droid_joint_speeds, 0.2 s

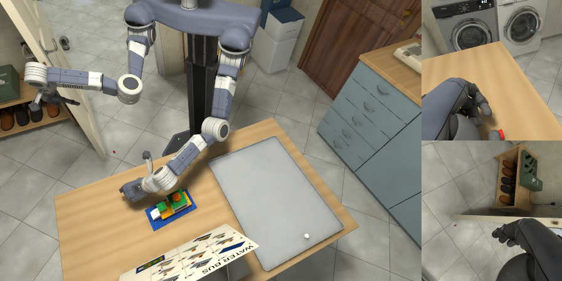R joints -15 81 68 76 -101 -99 11, 440 -409 1059, -43 26 -86, 9 -94 -33, 96, tips 15 -12 123, 21 106 124, 4 106 125, -13 107 122, -28 104 102. L joints 3 57 -28 39 64 -71 -24, 620 -8 912, -32 -35 -88, -74 67 0, 11, tips 17 -28 106, 17 -65 108, 6 -43 75, -10 -40 66, -21 -39 59. Torso joints 619. Base. Camera 912 404 1845, -55 -18 -82, -36 93 4

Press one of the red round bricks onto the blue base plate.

[0.00, 0.00, 0.00, 0.00, 0.00, 0.00, 0.00, 0.00, 0.000, 0.000, 0.000, 0.000, 0.000, 0.000, 0.000, 0.000, 0.000, 0.000, 0.000, 0.000, 0.000, 0.000, 0.000, -0.01, -0.03, 0.00, -0.01, 0.00, 0.03, -0.02, 0.88, 0.000, 0.000, 0.000, 0.000, 0.000, 0.000, 0.000, 0.000, 0.000, 0.000, 0.000, 0.000, 0.000, 0.000, 0.000, 0.000, 0.000, 0.000, 0.00]
